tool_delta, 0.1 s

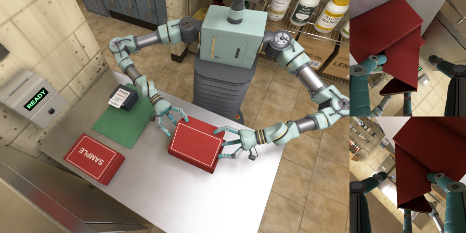R -43 838 403, 60 29 -75, 72 22 66, 99, tips 0 -58 147, 46 28 147, -52 29 146. L 143 832 312, -93 36 -2, -6 -20 -98, 100, tips 0 58 146, 51 -29 146, -49 -30 147. Base. Camera 985, -6 88 48, 100 7 0

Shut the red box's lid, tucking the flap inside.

R505501500501498500497t500500500i502502500m508498500 L500500501500500500497t500501501i498500501m502503500 B500500500
